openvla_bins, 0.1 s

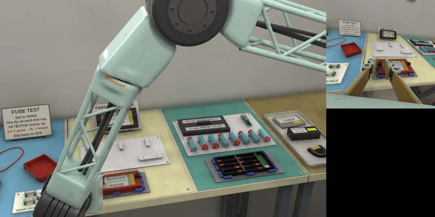R -208 204 1135, -1 1 100, 100 -2 1, 29. Base. Camera 768, -1 -88 -48

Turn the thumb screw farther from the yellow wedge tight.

128 127 129 106 128 128 42 128 128 128
